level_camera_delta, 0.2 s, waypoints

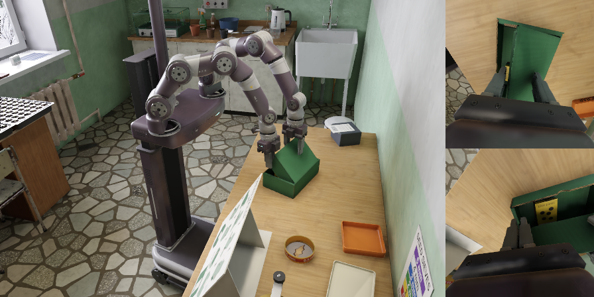R 160 827 1205, 7 100 -7, 70 0 71, 7. L 269 803 1278, 1 100 0, 77 -1 -63, 55. Base. Camera 947, -3 52 85, 100 5 0

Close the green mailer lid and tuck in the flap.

R500501500500500500523 L500501500500500500499
